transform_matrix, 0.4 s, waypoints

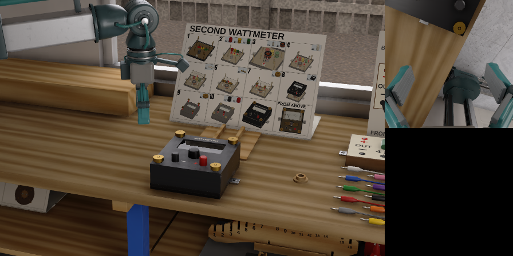R 736 390 174, 0 0 -100, 34 -94 0, 96. Base. Camera 1167 -916 702, -22 90 -38, 97 24 1
matrix: 0.939 0.343 -0.002 0.736 0.343 -0.939 0.002 0.390 -0.001 -0.003 -1.000 0.174; gripper: 0.096
base: 0.000 0.000 0.000

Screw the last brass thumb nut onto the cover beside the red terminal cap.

done
